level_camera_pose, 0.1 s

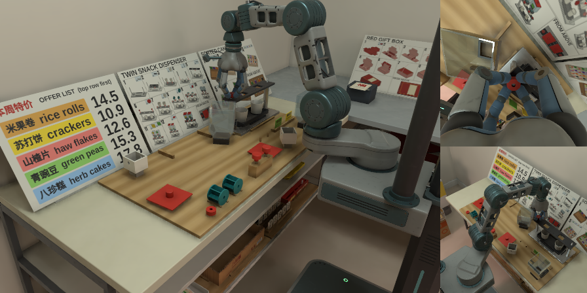R 52 439 1309, 0 100 0, 60 0 80, 21, tips 0 -20 155, 20 0 156, 0 20 155, -19 0 155. Base. Camera 607, 1 45 89, 100 -2 0
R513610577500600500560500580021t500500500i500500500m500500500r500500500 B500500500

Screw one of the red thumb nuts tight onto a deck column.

R513610577500600500591500540005t500510496i484501493m499480488r520501489
